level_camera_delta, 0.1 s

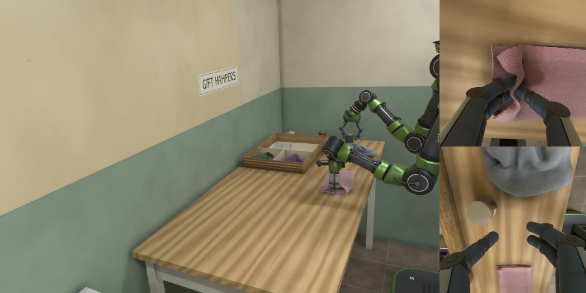R 690 582 1893, -5 100 2, 91 5 -41, 42, tips 0 -30 145, 12 29 147, -12 29 147. L 480 696 1493, 2 100 5, 43 -5 90, 0, tips 0 11 145, 12 -3 147, -12 -3 146. Base. Camera 1500, -2 29 96, 100 8 0

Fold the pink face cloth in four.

R500500500500500500499t500500500i500499499m500500500 L500501500500500500500t500488494i500509495m500507495 B500500500
